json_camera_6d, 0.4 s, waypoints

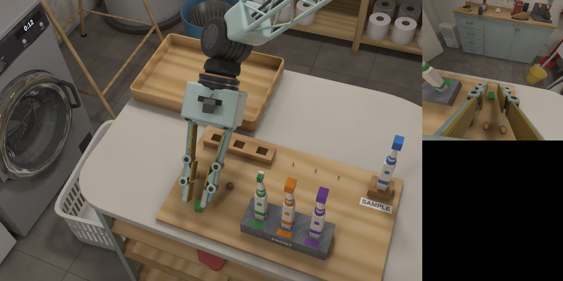R -30 117 1048, -19 97 16, -94 -23 27, 30. Camera 1839, -8 -62 -78
{"arm": {"position": [-0.030, 0.117, 1.048], "rotation": [-0.299, 0.094, -0.950, -0.935, -0.226, 0.272], "gripper": 0.030}}

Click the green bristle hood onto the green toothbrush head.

{"arm": {"position": [-0.028, 0.132, 1.068], "rotation": [-0.300, 0.096, -0.949, -0.935, -0.226, 0.273], "gripper": 0.030}}
